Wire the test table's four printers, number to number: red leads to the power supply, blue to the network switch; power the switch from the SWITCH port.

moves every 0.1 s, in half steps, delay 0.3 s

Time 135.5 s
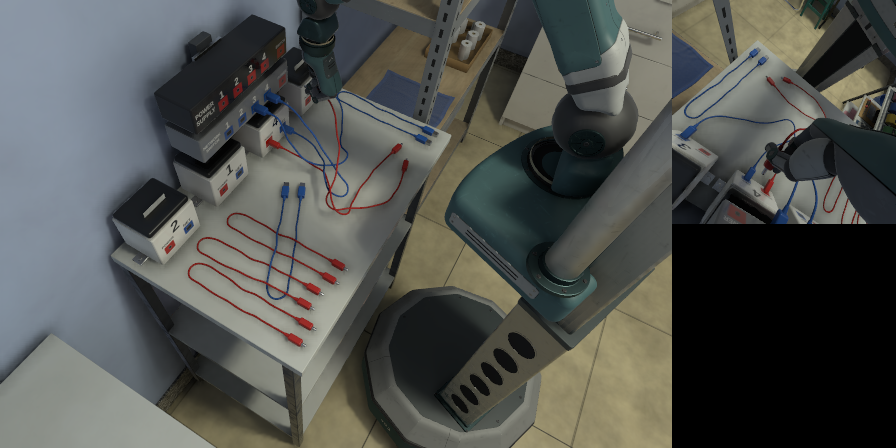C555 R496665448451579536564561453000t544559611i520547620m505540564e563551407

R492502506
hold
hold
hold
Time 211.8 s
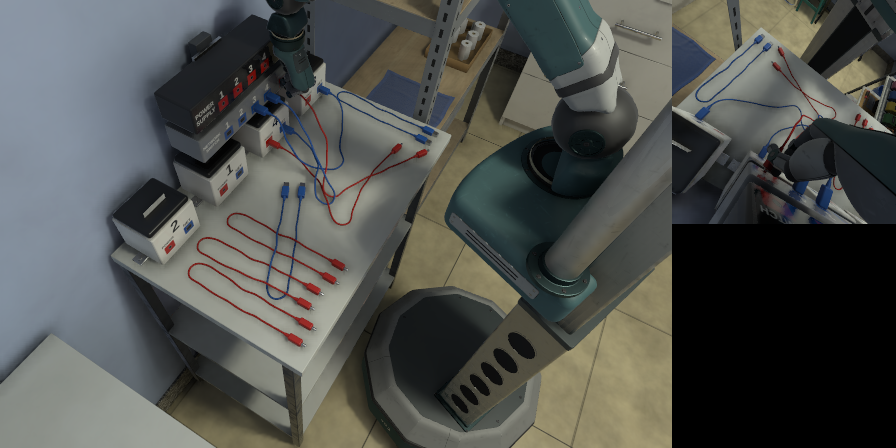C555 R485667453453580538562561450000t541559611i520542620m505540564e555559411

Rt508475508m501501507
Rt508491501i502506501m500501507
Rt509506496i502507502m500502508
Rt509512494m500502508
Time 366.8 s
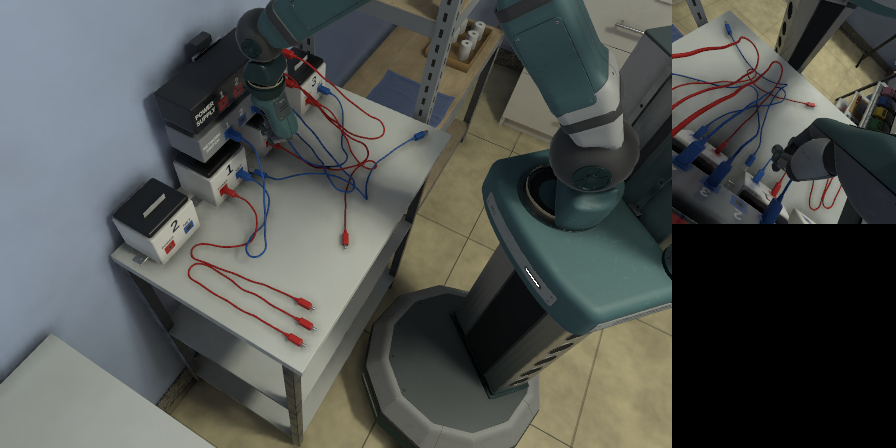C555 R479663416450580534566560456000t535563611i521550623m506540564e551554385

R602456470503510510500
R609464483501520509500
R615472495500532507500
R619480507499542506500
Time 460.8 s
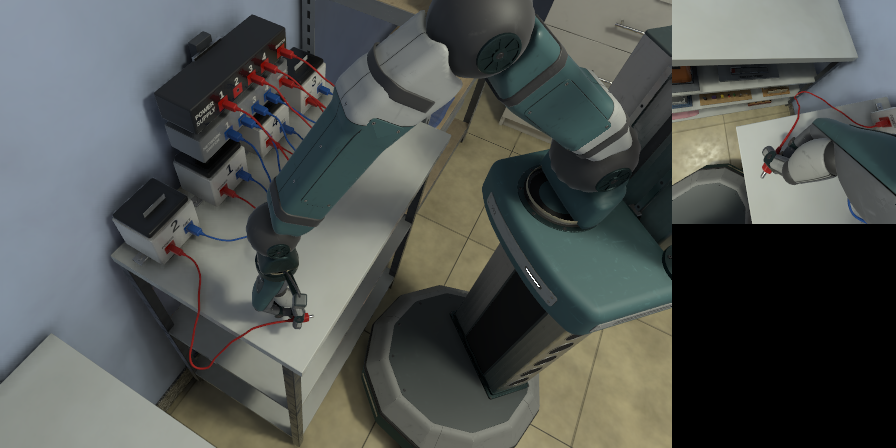C555 R499692336560580505420560493000t544553614i520546620m506540564e542562352

R497488502500488500500
R494474505500472500500
R489450508500448500500
R487430512501428502500
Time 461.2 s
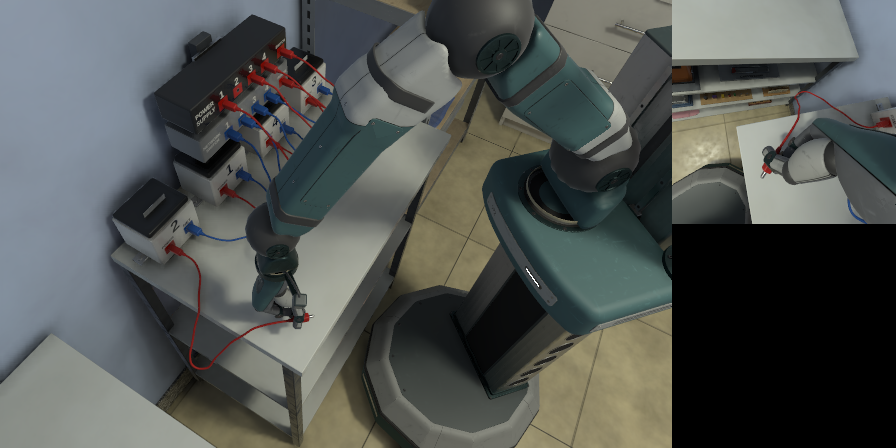C555 R499692336560580505420560493000t544553614i520546620m506540564e542562352

R486420515501414502500
R490418517501410502500
R494422522501408502500
R498426528501408502500
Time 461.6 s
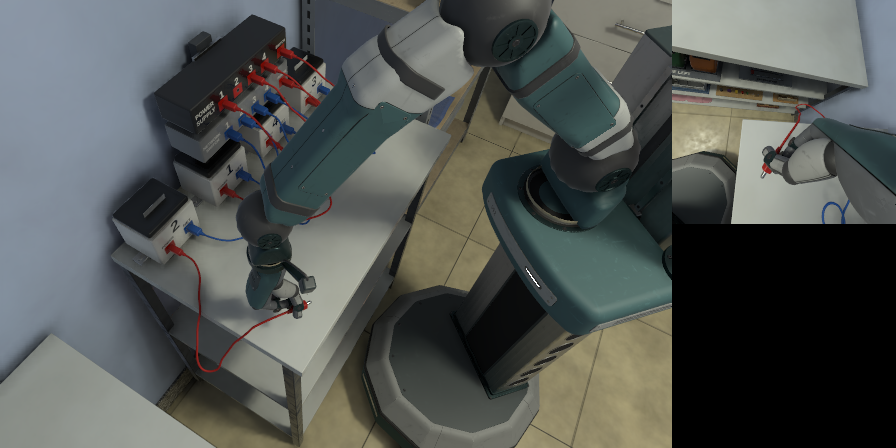C555 R497683339554580525427560467000t544553614i520546620m506540564e546558353

R505430534502410499500
R509430536502412499500
R511432539503414500500
R513434542501414502500
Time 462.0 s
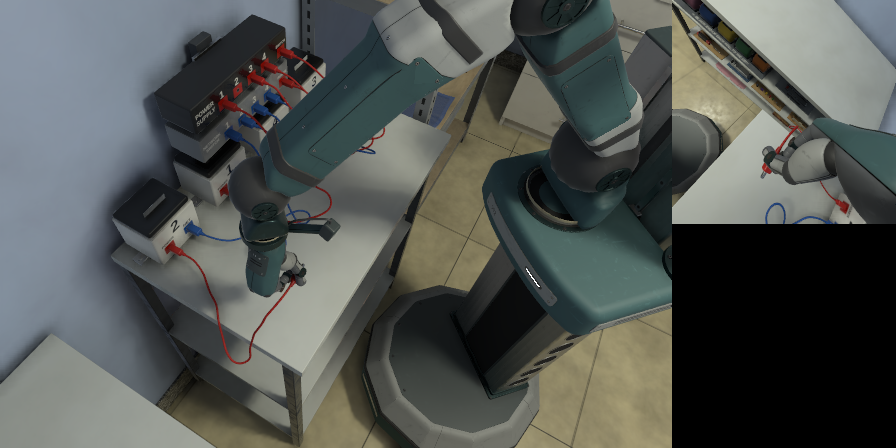C555 R494668343531581550455559433000t544553614i520546620m506540564e554551355

R517440557503418500500
R517448571503424500500
R518454583503428500500
R519458590503432500500
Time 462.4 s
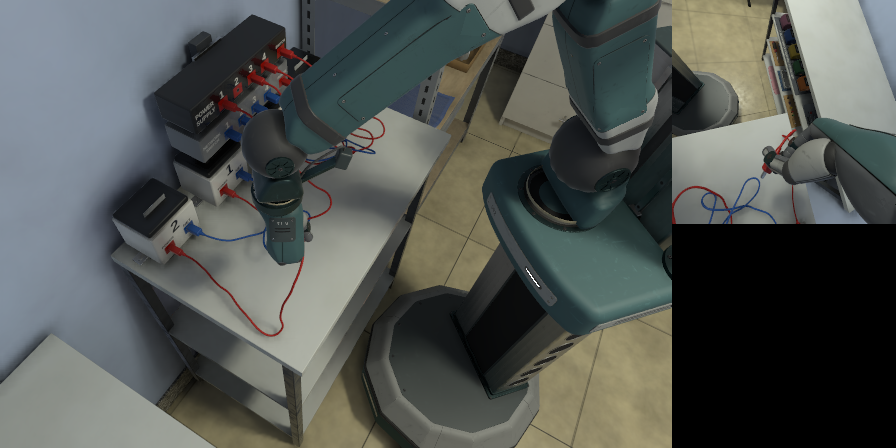C555 R495652352489580559509560421000t544553614i520546620m506540564e566543359

R518462596503440500500
R513468599503450500500
R502480605503464500500
R494490611502478499500
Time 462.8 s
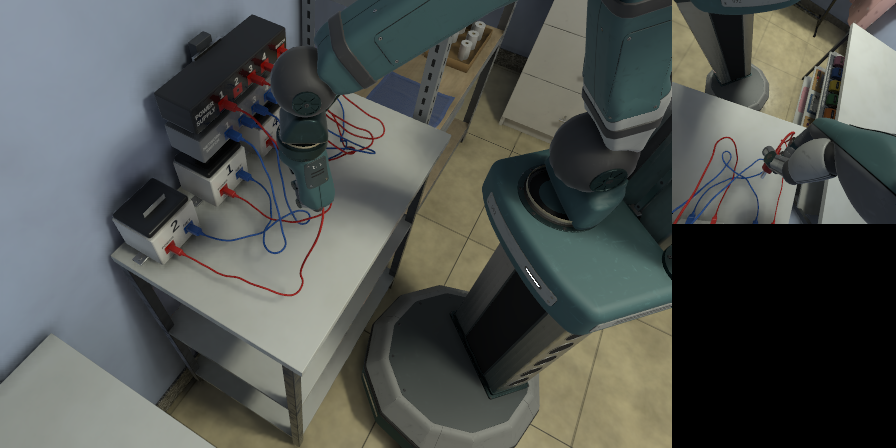C555 R497642368460579547547562437000t544553614i520546620m506540564e578538365

R482502607502488499500
R468512602
R453524591500502500500
R439532579500508500500
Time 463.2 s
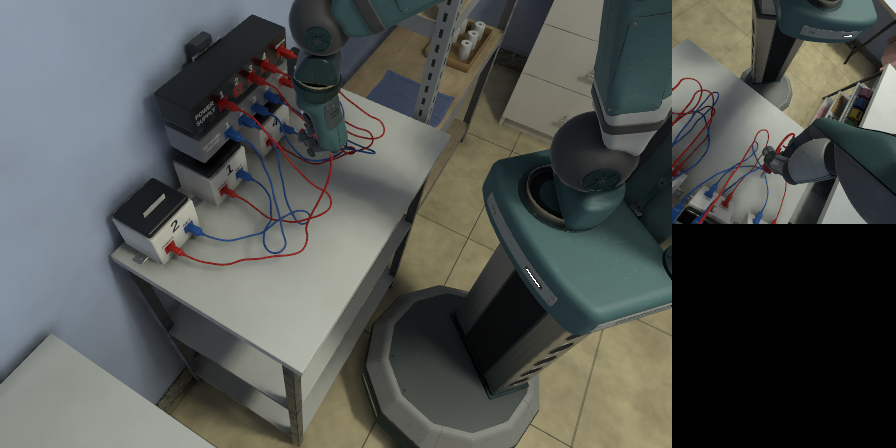C555 R497637388448578536562563453000t544553614i520546620m506540564e582537370

R433536568501510502500
R435534557501508502500
R443526547501506502500
R449522539501506502500
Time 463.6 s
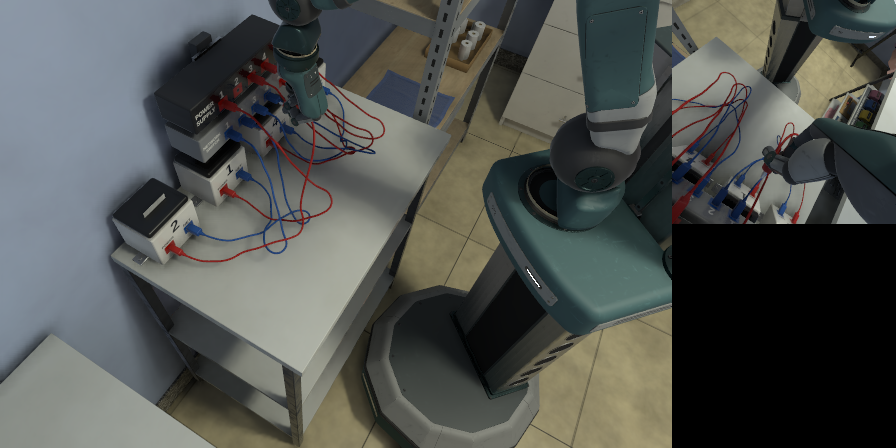C555 R490640405448578535563563455000t544553614i520546620m506540564e570541377

R458514531
R468510524
R481504511
R491502504500502500500
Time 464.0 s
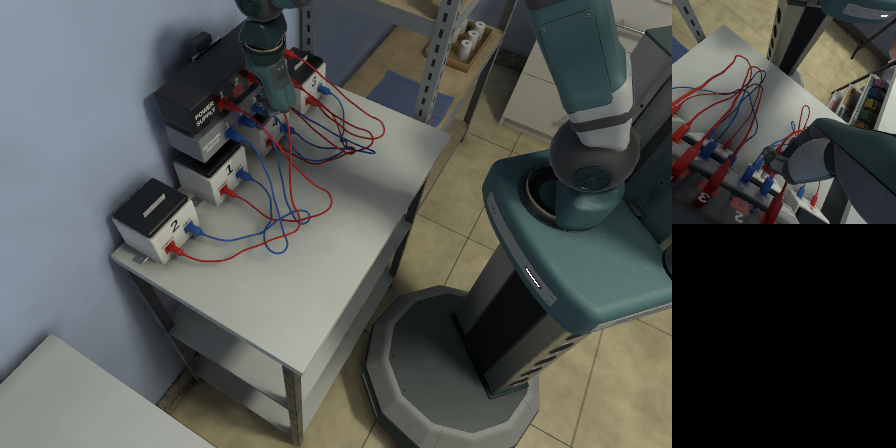C555 R476647417450578538561563451000t544553614i520546620m506540564e558549383

hold
R498500501
hold
hold
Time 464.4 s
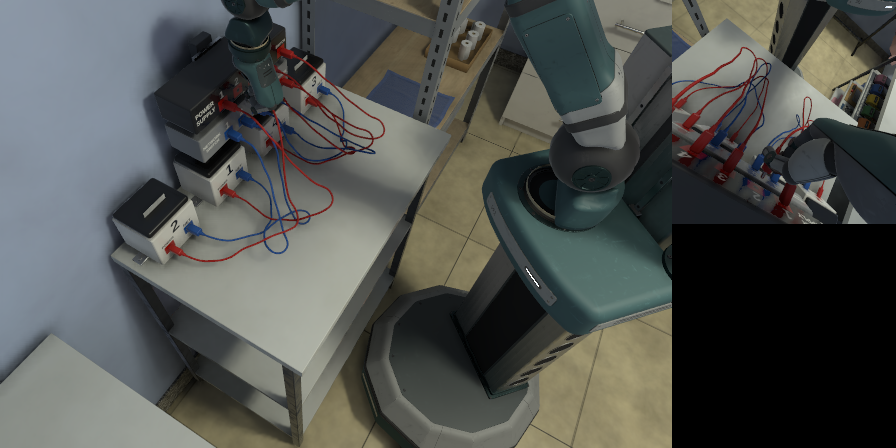C555 R471648420450578539560563451000t544553614i520546620m506540564e554552385

hold
R494498505
R488498507500498500500
R486500508
R488500507
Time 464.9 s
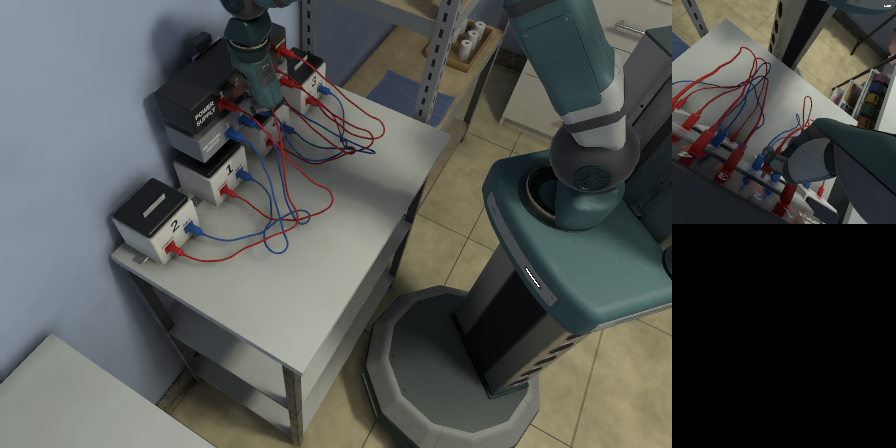C555 R471648420450578539560563450000t544553614i520546620m506540564e554552385

R489500508
R489500508
R487502509
R485504511500500500500
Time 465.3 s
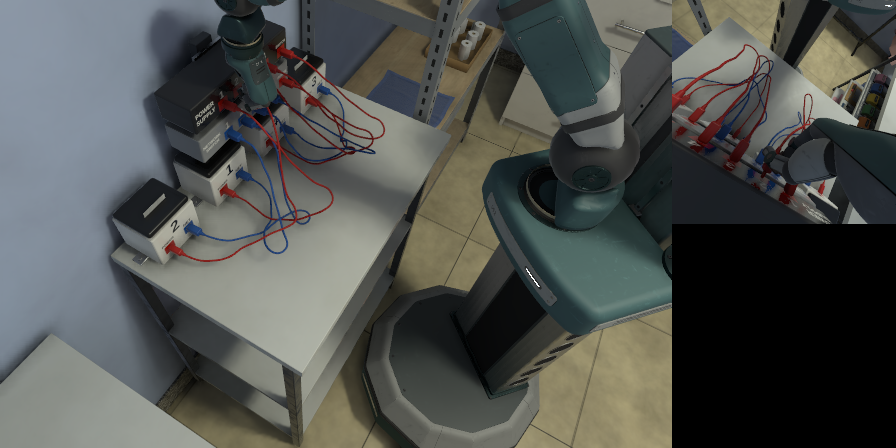C555 R469648422450578539560563451000t544553614i520546620m506540564e552554386

R483504510
R483504510
R482506513
R484508512
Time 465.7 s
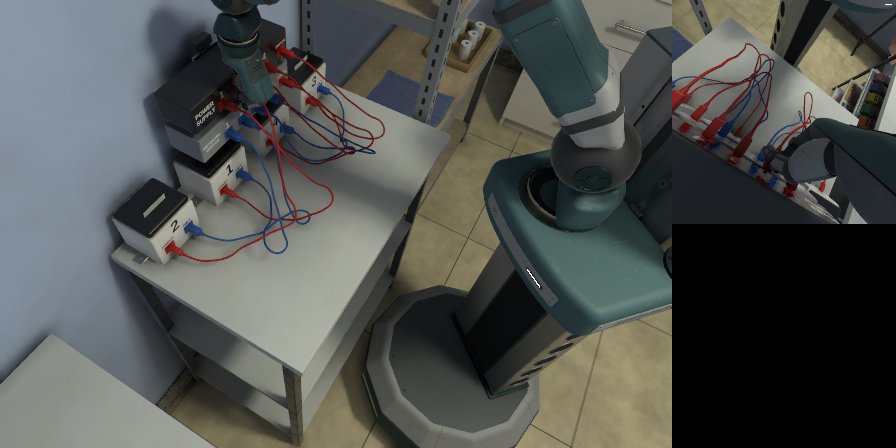C555 R467648422451578539560563451000t544555613i520548621m506540564e550556386

R487506509
R487506509
hold
R489506508
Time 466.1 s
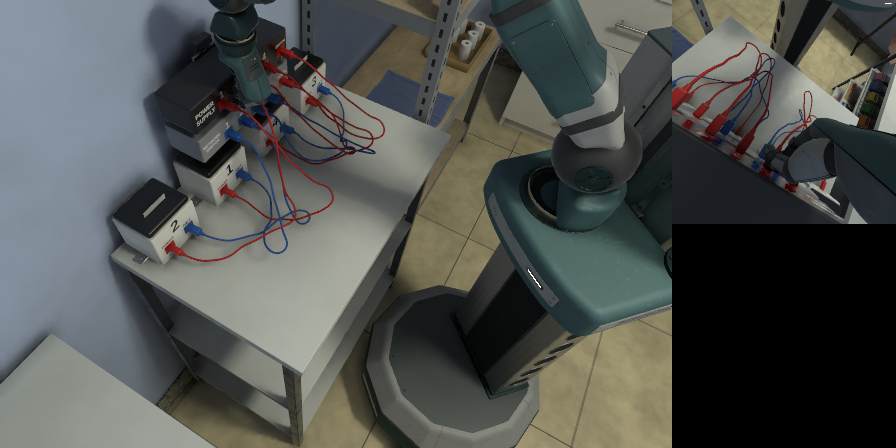C555 R466648423451578539560563451000t544555613i520548621m506540564e549557387

R494504505
R498502501
R500502500
hold
hold
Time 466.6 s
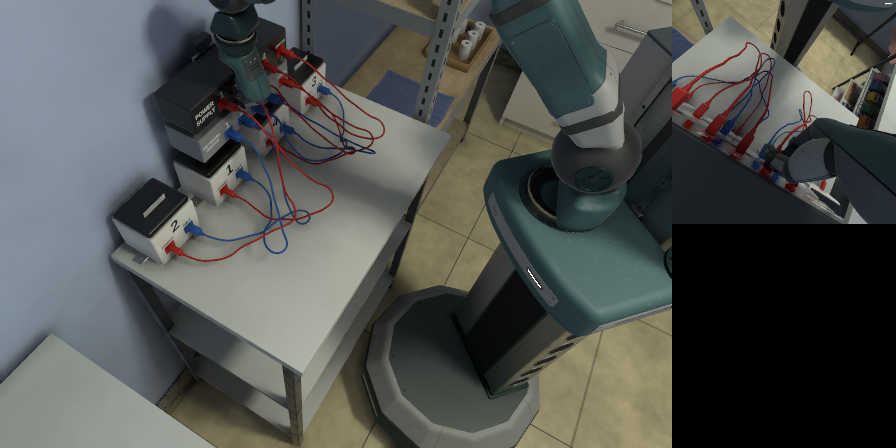C555 R466648423451578539560563451000t544555613i520548621m506540564e549556387

R498500501
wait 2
Rt511491501i500498499
Rt511486503
Rt505485506
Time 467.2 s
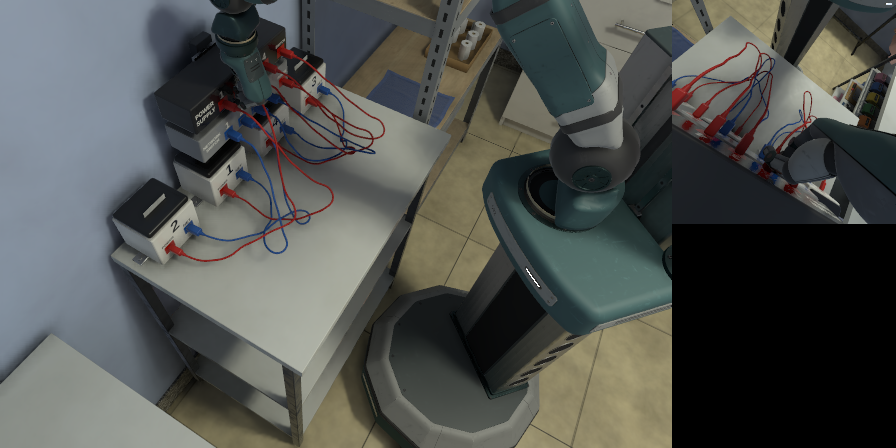C555 R466648423450578539560563451000t544554613i520547621m506540564e550556386

Rt507497500
Rt509507494i500498499
Rt509510492
R501500502t505508494
